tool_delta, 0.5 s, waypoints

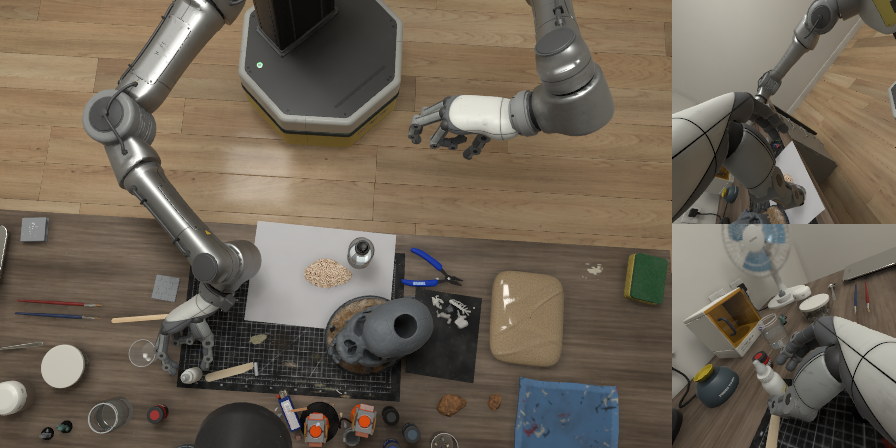R -284 1058 -78, 4 47 -88, -100 0 -4, 43, tips 14 21 134, 26 80 136, 7 80 135, -11 44 71. L 182 854 304, -25 95 -18, 95 19 -26, 77, tips 11 -2 134, 25 -96 135, 6 -95 135, -11 -43 72. Camera 1111, 0 98 19, 100 0 0

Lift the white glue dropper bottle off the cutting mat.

R496500521500500500495t500502500i500498500m500499501r500500500 L500500500500500500464t503482500i500521500m500518500r500500500
